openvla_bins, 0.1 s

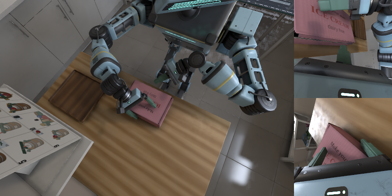R -13 64 672, 63 57 53, -78 51 37, 107. L 49 -85 682, -79 39 48, -57 -76 -32, 0. Base. Camera 717, -6 -36 -93

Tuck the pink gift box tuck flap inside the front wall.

128 129 130 128 128 128 248 130 126 125 128 128 128 2 128 128 128
